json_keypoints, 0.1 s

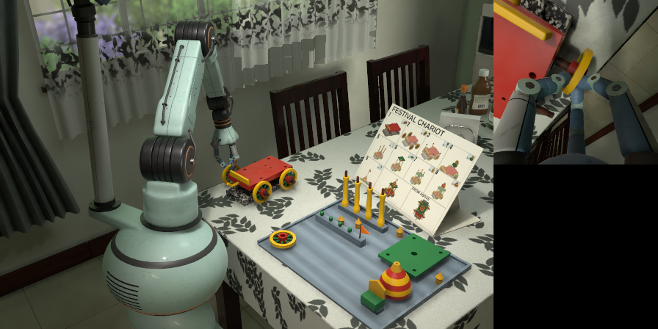R 439 169 84, -4 -13 -99, 28 95 -14, 7, tips 0 -15 147, 7 7 145, -7 7 145. Base. Camera -853 -871 961, 71 53 -47, 57 -82 -6
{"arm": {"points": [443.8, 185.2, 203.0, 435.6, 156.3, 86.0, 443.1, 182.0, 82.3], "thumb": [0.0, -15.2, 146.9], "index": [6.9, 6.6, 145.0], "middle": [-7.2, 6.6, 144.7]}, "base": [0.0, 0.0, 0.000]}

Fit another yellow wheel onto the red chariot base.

{"arm": {"points": [443.7, 185.2, 203.2, 436.4, 159.6, 85.8, 441.9, 178.6, 83.0], "thumb": [0.0, -8.0, 143.8], "index": [3.7, 2.5, 142.6], "middle": [-4.0, 2.6, 142.3]}}
